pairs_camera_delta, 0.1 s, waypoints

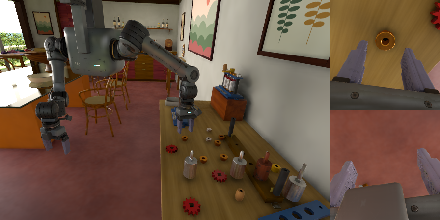R -520 190 820, -4 92 40, -98 -12 19, 94. L 105 103 879, -3 92 38, -95 9 -29, 52. Base. Camera 1303, 4 -92 -40

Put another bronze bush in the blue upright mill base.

R: position x=+0 y=+0 z=+0 | L: position x=+0 y=+12 z=+5 rotation rx=-0.1 ry=+0.0 rz=+0.0 | base forward=+0 left=+0 turn_left=+0.0
